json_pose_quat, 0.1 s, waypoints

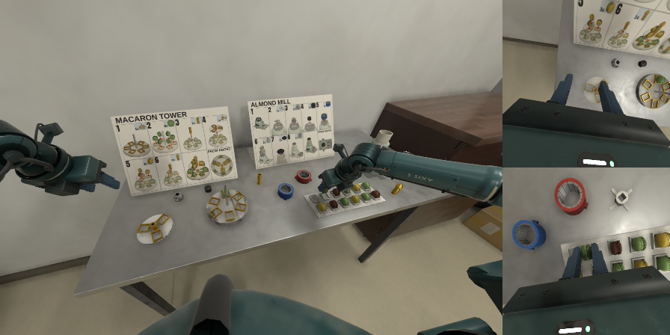R 491 -351 58, 39 4 -92, 13 -99 2, 20. L 477 315 193, 47 0 -88, 0 -100 0, 49. Base. Camera 113 -15 504, 76 -13 -63, -17 -99 0
{"right": {"position": [0.491, -0.351, 0.058], "rotation": [0.006, -0.977, -0.066, -0.202], "gripper": 0.020}, "left": {"position": [0.477, 0.315, 0.193], "rotation": [0.001, 0.971, 0.000, 0.241], "gripper": 0.049}, "base": [0.000, 0.000, 0.000]}

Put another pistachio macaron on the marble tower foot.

{"right": {"position": [0.497, -0.329, 0.066], "rotation": [0.005, -0.977, -0.094, -0.192], "gripper": 0.019}, "left": {"position": [0.478, 0.314, 0.192], "rotation": [0.002, 0.971, -0.004, 0.240]}}
